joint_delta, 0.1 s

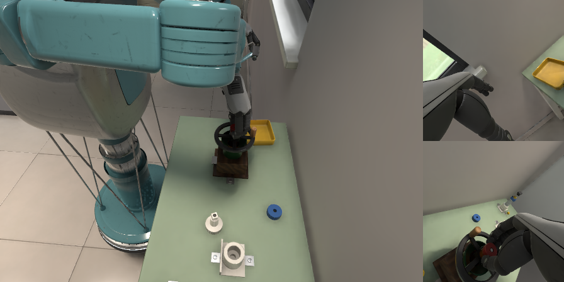R joints 103 18 -112 110 78 -104 164, 424 -144 952, 0 0 -100, 31 -95 0, 19, tips 15 30 123, 24 65 124, 6 64 124. L joints 43 36 -42 136 27 -108 57, 422 164 985, 0 0 -100, -100 0 0, 96, tips 15 12 123, 21 -106 124, 4 -106 125. Torso joints 328. Base. Camera 386 -591 1387, -3 67 -74, 100 7 2

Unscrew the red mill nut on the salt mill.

R504506497511490504486485t502520494i498491498m500492497 L500499499500499500500500 B500500500
